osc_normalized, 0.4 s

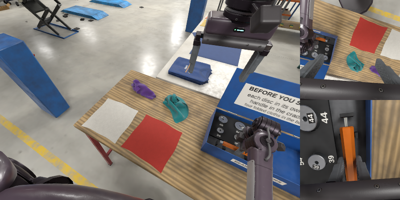R 503 -310 99, 0 0 -100, -98 20 0, 24. L 441 -54 550, 0 0 -100, 0 100 0, 110. Base. Head 17 49. Camera 131 21 758, 63 20 -75, 30 -96 0

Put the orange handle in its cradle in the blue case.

[-0.001, 0.002, -0.068, 0.000, 0.000, 0.000, 0.70, 0.000, 0.000, 0.000, 0.000, 0.000, 0.000, -1.00, 0.000, 0.000, 0.000, 0.000, 0.000]
